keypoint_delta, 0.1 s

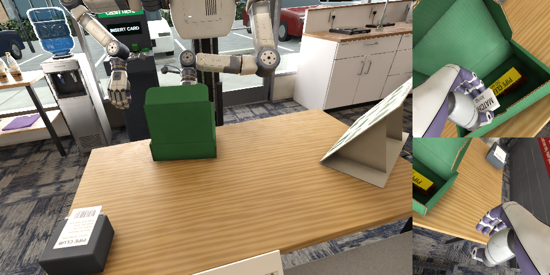R -368 353 891, 0 100 9, -1 9 -100, 29, tips 15 25 124, 21 69 125, 4 69 126, -12 69 121, -27 71 109. L -113 400 837, 0 100 0, 8 0 100, 34, tips 15 -20 125, 21 -69 126, 4 -68 125, -12 -67 122, -28 -65 110. Base. Camera 528, -4 53 85, 100 7 0

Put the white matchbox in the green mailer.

R500500500500500504500501495t500500501i500501500r500501500l500500500 L468514472497500486503500515t499486498i500507499m500503499r500503499l500500500 B500500500
